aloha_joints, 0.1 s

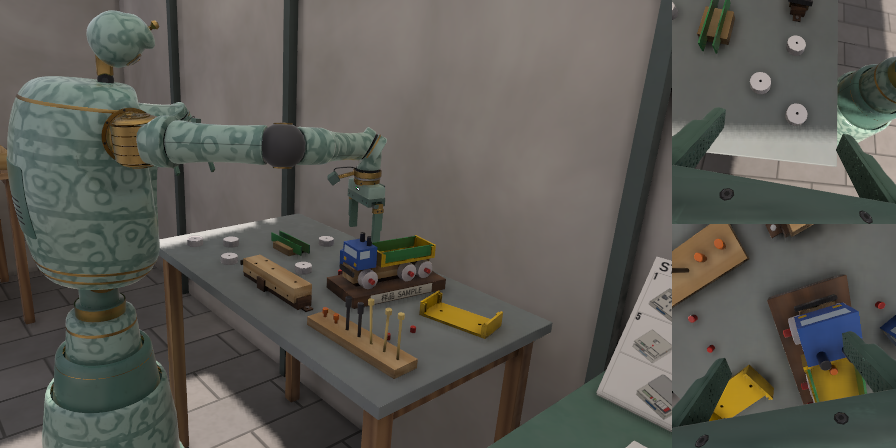R joints 101 51 -103 72 126 -99 60, 554 -394 206, 0 1 -100, 17 99 1, 110. L joints 65 82 -65 107 147 -84 -49, 398 322 226, 1 -64 -77, -100 0 -1, 110. Torso joints 355. Base. Camera -298 -1462 658, 55 77 -31, 82 -57 4
[1.135, 1.433, -1.137, 1.870, 2.557, -1.467, -0.864, 1.00, 1.764, 0.892, -1.792, 1.260, 2.204, -1.728, 1.055, 1.00, 0.355, 0.000, 0.000, 0.000]

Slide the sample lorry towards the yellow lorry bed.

[1.136, 1.434, -1.137, 1.872, 2.557, -1.467, -0.863, 1.00, 1.765, 0.893, -1.793, 1.262, 2.204, -1.728, 1.055, 1.00, 0.355, 0.023, 0.002, 0.017]
